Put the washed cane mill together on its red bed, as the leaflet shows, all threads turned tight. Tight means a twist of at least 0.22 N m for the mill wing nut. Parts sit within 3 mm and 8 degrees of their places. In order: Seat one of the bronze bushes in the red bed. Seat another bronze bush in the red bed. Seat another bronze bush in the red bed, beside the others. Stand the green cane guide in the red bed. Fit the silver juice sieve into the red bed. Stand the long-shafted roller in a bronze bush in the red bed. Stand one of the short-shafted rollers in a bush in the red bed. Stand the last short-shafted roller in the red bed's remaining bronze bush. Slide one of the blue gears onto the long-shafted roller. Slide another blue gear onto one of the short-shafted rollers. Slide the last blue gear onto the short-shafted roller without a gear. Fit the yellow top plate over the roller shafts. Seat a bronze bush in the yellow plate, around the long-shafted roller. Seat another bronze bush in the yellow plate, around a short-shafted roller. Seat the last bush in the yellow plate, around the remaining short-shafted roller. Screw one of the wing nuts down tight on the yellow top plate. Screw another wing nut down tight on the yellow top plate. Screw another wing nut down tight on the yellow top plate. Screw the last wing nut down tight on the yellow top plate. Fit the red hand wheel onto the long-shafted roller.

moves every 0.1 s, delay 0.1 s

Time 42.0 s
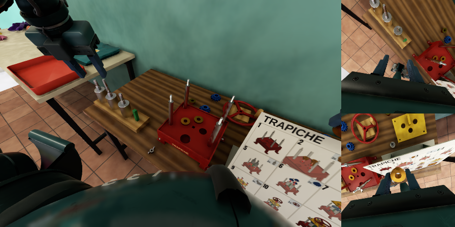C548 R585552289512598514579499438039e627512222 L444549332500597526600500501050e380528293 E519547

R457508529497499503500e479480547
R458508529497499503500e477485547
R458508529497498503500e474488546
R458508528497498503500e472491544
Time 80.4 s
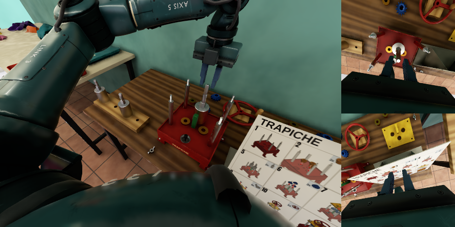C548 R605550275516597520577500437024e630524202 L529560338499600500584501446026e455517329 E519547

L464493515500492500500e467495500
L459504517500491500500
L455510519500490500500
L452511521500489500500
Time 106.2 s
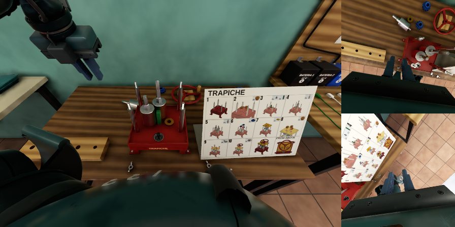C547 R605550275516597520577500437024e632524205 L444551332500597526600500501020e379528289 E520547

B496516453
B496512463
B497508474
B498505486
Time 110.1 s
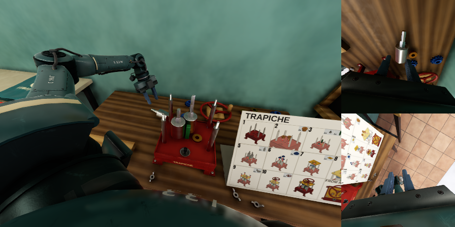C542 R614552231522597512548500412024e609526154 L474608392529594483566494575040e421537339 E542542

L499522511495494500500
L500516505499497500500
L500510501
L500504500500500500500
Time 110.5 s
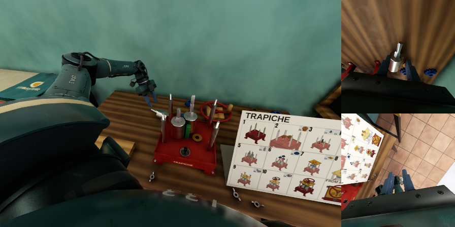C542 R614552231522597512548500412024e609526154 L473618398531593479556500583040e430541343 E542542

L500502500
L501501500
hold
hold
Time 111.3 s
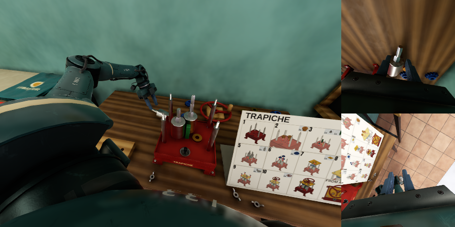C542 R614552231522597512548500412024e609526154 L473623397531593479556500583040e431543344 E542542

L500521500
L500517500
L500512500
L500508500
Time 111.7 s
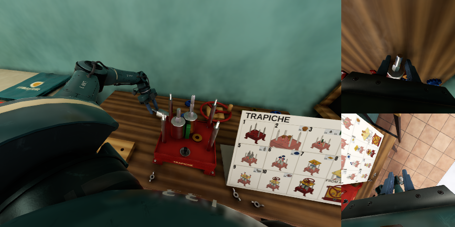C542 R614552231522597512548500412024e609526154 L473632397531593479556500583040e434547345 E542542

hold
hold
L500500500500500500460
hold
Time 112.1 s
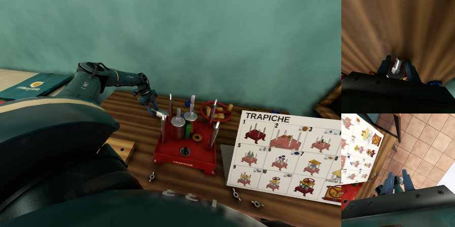C542 R614552231522597512548500412024e609526154 L474633397531593479556500583040e435548345 E542542

hold
hold
hold
hold
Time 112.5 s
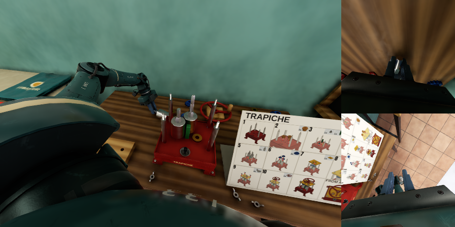C542 R614552231522597512548500412024e609526154 L473633397531593479556500583015e435548345 E542542

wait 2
L498498500501499502500
L497496499503497504500
L495492498504495505500
L494489497505494507500
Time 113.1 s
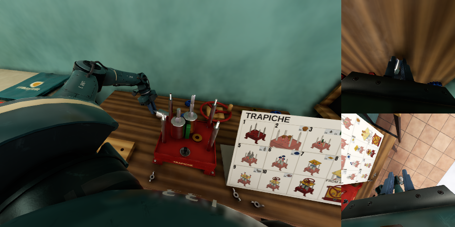C542 R614552231522597512548500412024e609526154 L473633396528594482554500584016e433547344 E542542

L494488497505494508500
L494488497505494508500
L493488497504494507500
L493488497504493508500
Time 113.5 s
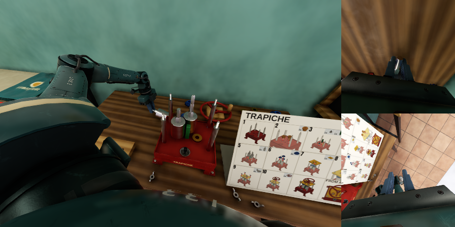C542 R614552231522597512548500412024e609526154 L471629394518598491546500589015e427541342 E542542

L495489496504493508500
L496489496504494508500
L496487496503494508500e492499496
L497487496503494508500e493502497
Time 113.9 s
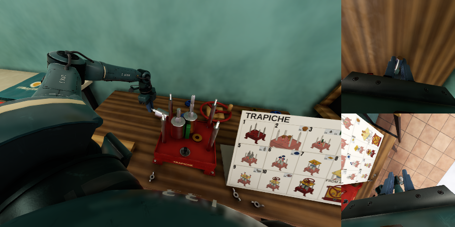C542 R614552231522597512548500412024e609526154 L468625393506600498537500593015e423539340 E542542

L501487496
L505487496500499501500
L508488497
L509488497
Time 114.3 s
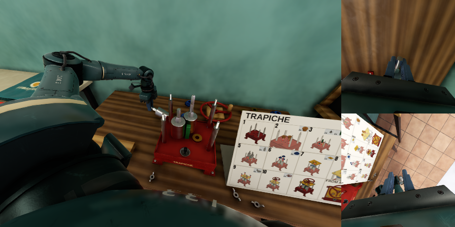C542 R614552231522597512548500412024e609526154 L469621391499600500533500595015e422539339 E542542

L510489496
L510490496500500499500
L511490496
L511491496
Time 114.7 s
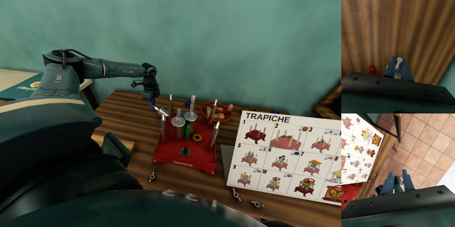C542 R614552231522597512548500412024e609526154 L473617390499600500533500595015e422538340 E542542

L511490495
L511490495
L512490496
L514488496
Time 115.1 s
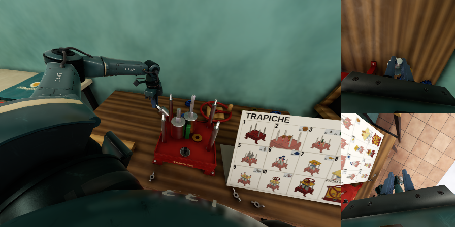C542 R614552231522597512548500412024e609526154 L477614388499600501532500595015e423537340 E542542

L514488495
L514489495
L513490495
L514491495
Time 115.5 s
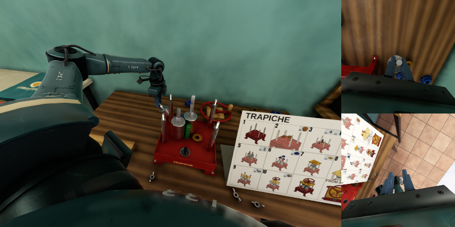C542 R614552231522597512548500412024e609526154 L482610387499600500533500595015e425536341 E542542

L515492494
L515493494
L515494494
L515495495
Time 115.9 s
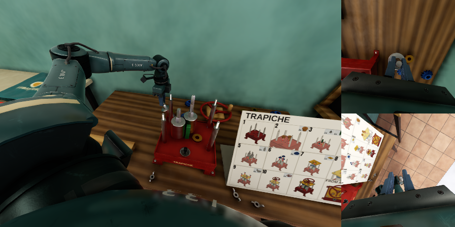C542 R614552231522597512548500412024e609526154 L488607385499600501533500595015e428535342 E542542

L516497494
L515497494
L515498494e509495503
L515499494
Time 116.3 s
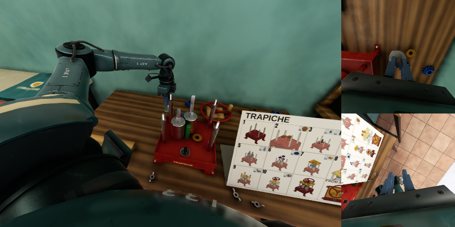C542 R614552231522597512548500412024e609526154 L494605383499600501533500595015e431534344 E542542

L514500495
L511501496
L508502497
L505502498
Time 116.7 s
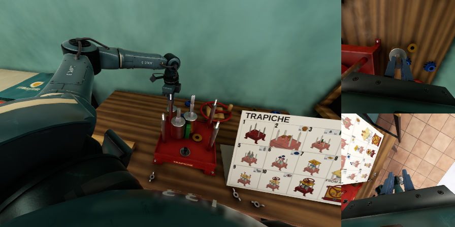C542 R614552231522597512548500412024e609526154 L499604381499600501533500594015e435532345 E542542

hold
hold
hold
L502503499
L504504498
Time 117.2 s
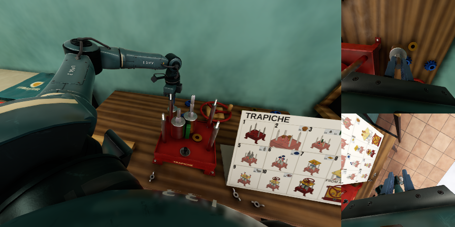C542 R614552231522597512548500412024e609526154 L500604381500600501533500594015e436532345 E542542

L505505498
L505505498
L503501499
L500497500
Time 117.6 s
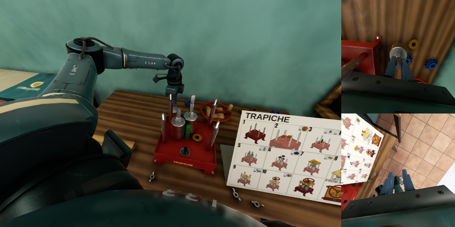C542 R614552231522597512548500412024e609526154 L503604380499600501533500594015e438532346 E542542

L499492500
L499488499
L501483499
L502481500
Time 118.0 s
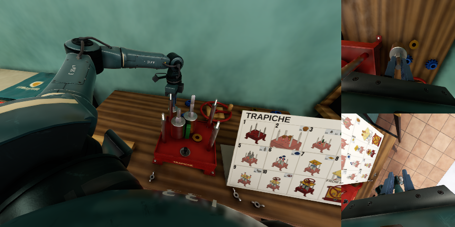C543 R614552231522597512548500412024e609526154 L502603379500600500533501594015e437532345 E542542

L501482500
L500481500
L500481500
L501482499
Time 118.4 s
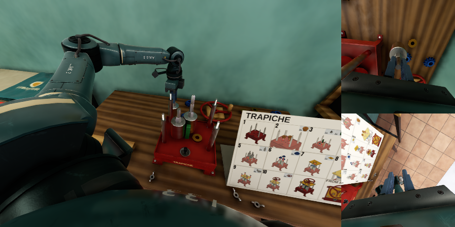C543 R614552231522597512548500412024e609526154 L502597379500600500533500594015e437530345 E542542

L500484499
L500485499
L500487500
L500489499
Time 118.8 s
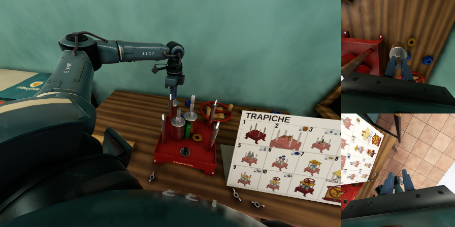C543 R614552231522597512548500412024e609526154 L503593380500600500533500594015e436529345 E542542

L500491499
hold
hold
hold
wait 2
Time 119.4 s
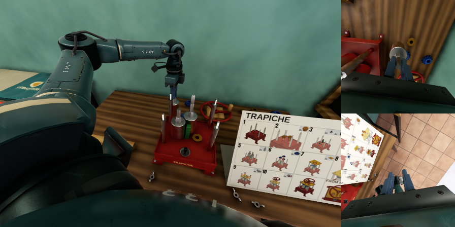C543 R614552231522597512548500412024e609526154 L503592380500600500533500594015e436529344 E542542

hold
L500494498
hold
L500493499
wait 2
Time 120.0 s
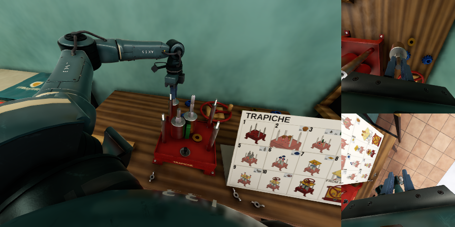C543 R614552231522597512548500412024e609526154 L502592379500600500533500595015e436529344 E542542

L501491499
L501488499
L500484499
L500482499
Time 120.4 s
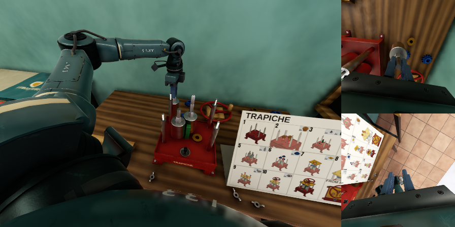C543 R614552231522597512548500412024e609526154 L503590379500600500533500594015e436528344 E542542

L500481499
L500482499
L499482499e500493499
L500481499e501492499
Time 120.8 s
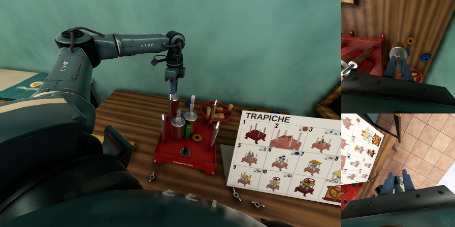C543 R614552231522597512548500412024e609526154 L503584379500600500533500594015e436527344 E542542

L500481499e501493499
L500481499e500495499
L500481499e500495499
L500482499e501494499
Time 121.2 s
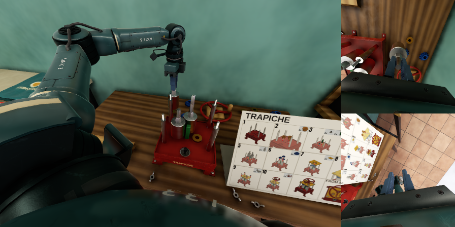C543 R614552231522597512548500412024e609526154 L503579379500600500533500594015e436525344 E542542

L500482499e501494499
L500481499e501495499
L500481498e501495499
L500481499e501495499
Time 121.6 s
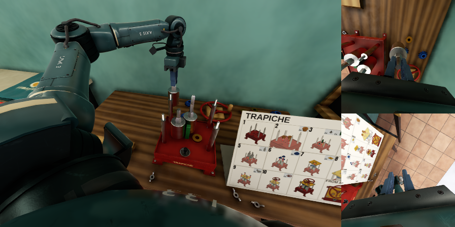C543 R614552231522597512548500412024e609526154 L502573379500600500533500594015e436523343 E542542

L501481499e502494499
L500481499e502494499
L500481498500501500500e502494499
L501481497e502494499
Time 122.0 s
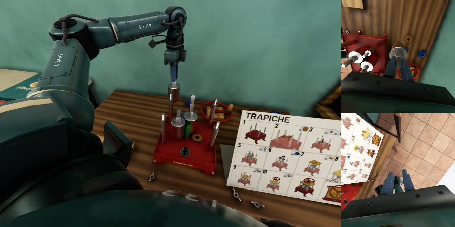C543 R614552231522597512548500412024e609526154 L502567379500600500533500594015e437521343 E542542

L502482496501502500500e502494499
L501482496e500494498
L501481496500501499500e501493498
L501481496500501499500e502494499
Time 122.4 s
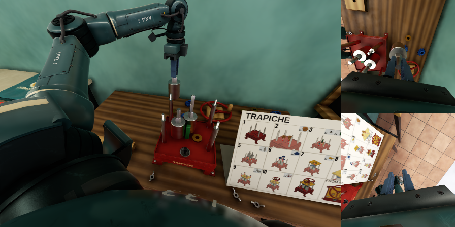C543 R614552231522597512548500412024e609526154 L503562378500600500535500594015e437519343 E542542

L501482497500502500500e503494499
L501483497e503494499
L501486497501501500500e502495499
L501489497e501496499
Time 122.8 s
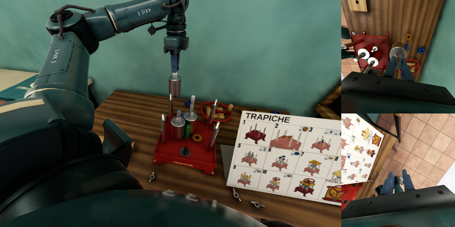C543 R614552231522597512548500412024e609526154 L504557377500600500537500593015e438517342 E542542

L500492498e501497499
L500493499e502498500
Le501499500
hold
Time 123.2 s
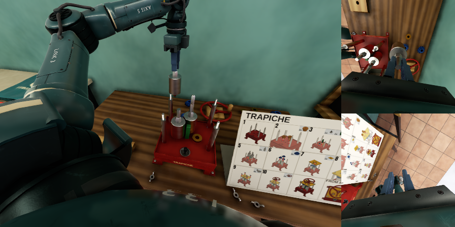C543 R614552231522597512548500412024e609526154 L504555377500600500537500593015e438517342 E542542

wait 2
L501492497500501500500
L502488495500502500500
L503484494500503500500
L503482493500504500500
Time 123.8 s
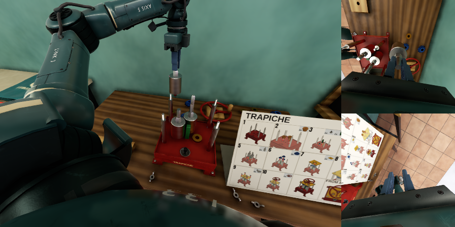C543 R614552231522597512548500412024e609526154 L504554376500600500539500592015e439516342 E542542

L503481491500504500500
L503480491501504500500
L503480490501505500500
L504480490500505500500
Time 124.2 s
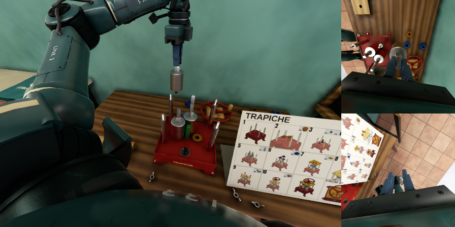C543 R614552231522597512548500412024e609526154 L506548373500600500545500590015e440514342 E542542

L505481488500506500500
L506482487500507500500e503491497
L506482486500507500500e504491497
L506482486500507500500e504492497
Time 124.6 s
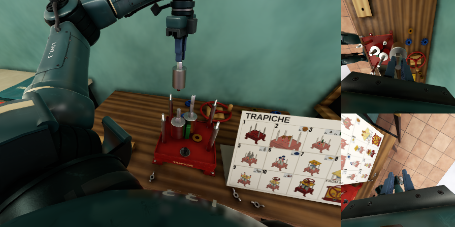C543 R614552231522597512548500412024e609526154 L508542368500600499553501585015e442512341 E542542

L506482485500508500500e504493497
L507483485501508500500e504492497
L507484484501508500500e502489495
L507484484500508500500e503486494
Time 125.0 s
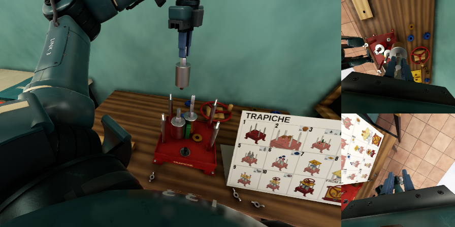C543 R614552231522597512548500412024e609526154 L511537362500600500562500578015e444509340 E542542

L507484484500509500500e504489495
L507485484500509500500e504490495
L507485484500508500500e504488494
L507485484500508500500e504486493
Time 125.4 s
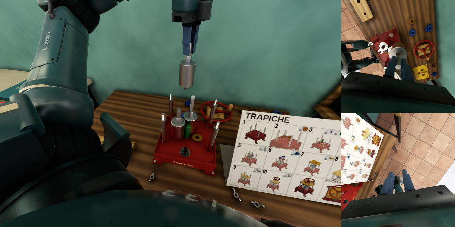C543 R614552231522597512548500412024e609526154 L514533356500600499572501569015e445504339 E542542

L507485484500509500500e504488493
L507485484500508500500e505491495
L507485485501508500500e506492496
L507485484501509500500e505489494
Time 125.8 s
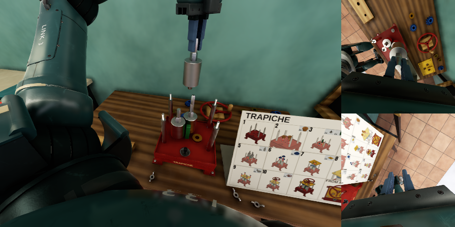C543 R614552231522597512548500412024e609526154 L517529349500600499580501560015e447500336 E542542

L507487483500509500500e504486491
L507488482500509500500e505488492
L507489483500509500500e506492495
L508490483500509500500e507494497
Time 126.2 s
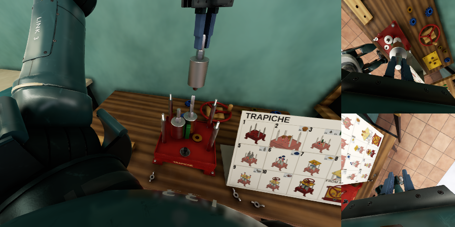C542 R614552231522597512548500412024e609526154 L520525342500600499588501548015e449495334 E542542

L508491483500509500500e506495497
L507494483500509500500e506496497
L506500485500508500500e504499499
L505506488500507500500e502501501
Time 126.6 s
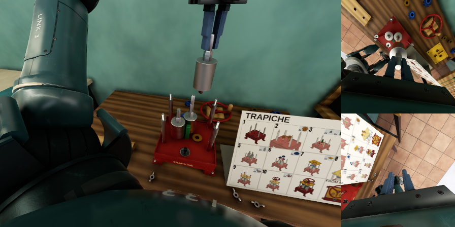C542 R614552231522597512548500412024e609526154 L523524336500600499593501536015e452494333 E542542

L505509490500506500500e501502502
L504510490500505500500e501502501
L503509491500504500500e501502501
L502508493500503500500e501502502
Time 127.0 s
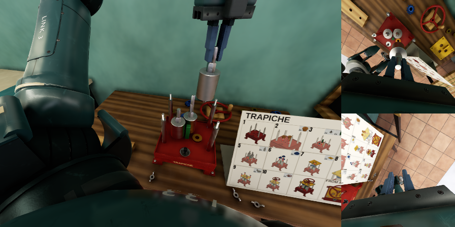C542 R614552231522597512548500412024e609526154 L526531331500600499596501528015e453495334 E542542

L502508496500502500500e500502502
L501509498e500503502
L500509499e499504502
L500509499e499503502
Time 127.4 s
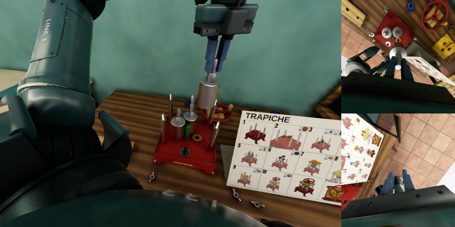C542 R614552231522597512548500412024e609526154 L526537330500600499597501525015e453497335 E542542

L500509498500501500500e499503502
L500509498e499503502
L500509499e499504502
L499509499e499503502
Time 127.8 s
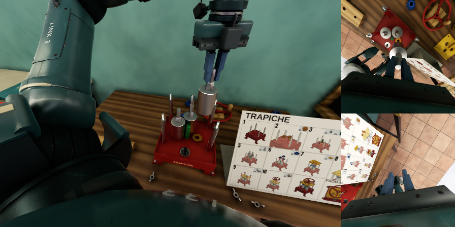C542 R614552231522597512548500412024e609526154 L526543330500600499597501524015e452499337 E542542

L499509499e500503502
L500509499e500503502
L500509500e501503502
L500509499e500503502
